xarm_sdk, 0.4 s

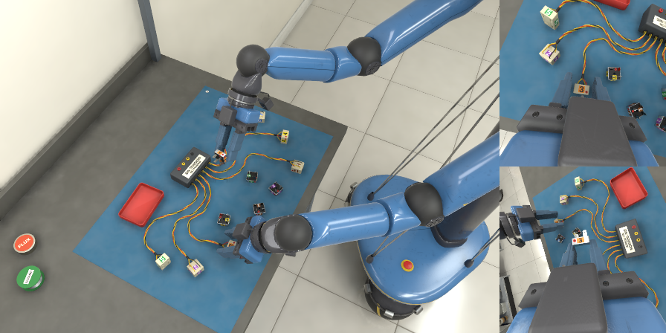R 751 86 164, 34 54 -77, 70 -69 -17, 28. L 763 264 38, 60 -29 -74, -42 -91 0, 41. Camera 760 696 1011, -6 -55 -83, -100 10 1
right.set_servo_cartesian([751.4, 85.9, 164.5, -167.6, -37.6, 38.0])
right.set_gripper_position(252)
left.set_servo_cartesian([762.9, 264.3, 38.2, 179.9, -42.0, -25.0])
left.set_gripper_position(366)

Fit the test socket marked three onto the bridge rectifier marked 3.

right.set_servo_cartesian([751.9, 86.0, 164.4, -167.6, -37.6, 38.0])
right.set_gripper_position(0)
left.set_servo_cartesian([763.4, 263.9, 35.8, 179.7, -38.5, -24.9])
left.set_gripper_position(365)
